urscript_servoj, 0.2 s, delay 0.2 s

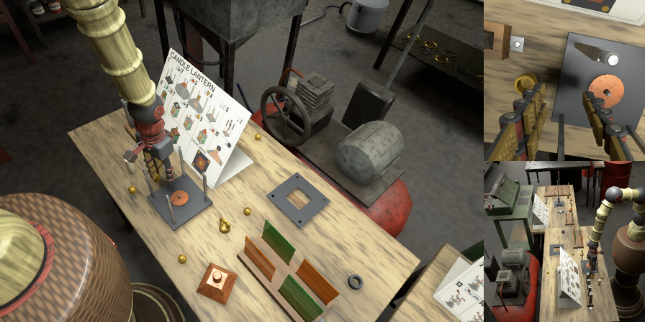R joints -9 18 46 104 -2 12 8, 439 60 89, -1 -1 -100, 5 -100 1, 46. Torso joints 363. Camera 139 -424 863, 51 34 -79, 61 -79 6
servoj([-0.1485, 0.3179, 0.8078, 1.8162, -0.0341, 0.2069, 0.1320])
rq_move(166)
set_torso([0.363])

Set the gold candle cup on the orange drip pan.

servoj([-0.2708, 0.3370, 0.7928, 1.7843, -0.0168, 0.2270, 0.0430])
rq_move(167)
